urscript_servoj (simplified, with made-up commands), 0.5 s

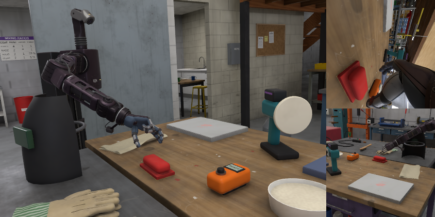R joints 78 75 -110 68 27 3 7, 552 -554 91, 51 -59 -62, 76 65 0, 71, tips 13 -2 104, 20 82 105, 5 81 105, -8 34 56, -18 32 50. Torso joints 763. Camera 785 -1381 363, -21 96 -18, 98 20 -6
servoj([1.3616, 1.3052, -1.9226, 1.1883, 0.4637, 0.0524, 0.1191])
rq_move(31)
set_thumb([0.013, -0.002, 0.104])
set_index([0.020, 0.082, 0.105])
set_middle([0.005, 0.081, 0.105])
set_ring([-0.008, 0.034, 0.056])
set_little([-0.018, 0.032, 0.050])
set_torso([0.763])

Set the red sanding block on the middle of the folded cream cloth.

servoj([1.1704, 1.0072, -2.0017, 0.5839, 0.5260, 0.4124, 0.2658])
rq_move(35)
set_thumb([0.012, -0.002, 0.104])
set_index([0.020, 0.080, 0.105])
set_middle([0.005, 0.080, 0.105])
set_ring([-0.009, 0.034, 0.056])
set_little([-0.017, 0.032, 0.050])
